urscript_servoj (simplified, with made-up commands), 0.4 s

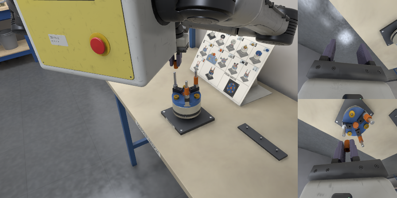R joints 61 23 -87 121 63 -97 87, 347 -30 269, -1 -1 -100, 14 -99 1, 16. L joints 44 60 -74 128 58 -85 65, 348 262 229, 0 0 -100, -1 -100 0, 60. Torso joints 596. Base. Camera -427 -365 698, 70 43 -58, 45 -88 -11
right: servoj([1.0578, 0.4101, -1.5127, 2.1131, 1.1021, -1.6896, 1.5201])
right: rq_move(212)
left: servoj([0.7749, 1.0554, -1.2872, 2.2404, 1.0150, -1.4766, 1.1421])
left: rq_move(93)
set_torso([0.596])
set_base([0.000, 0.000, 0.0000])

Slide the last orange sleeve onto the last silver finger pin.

right: servoj([1.0429, 0.3838, -1.5254, 2.0616, 1.0731, -1.6665, 1.5004])
right: rq_move(255)
left: servoj([0.7752, 1.0562, -1.2867, 2.2401, 1.0159, -1.4755, 1.1409])
set_base([0.000, 0.000, -0.0002])
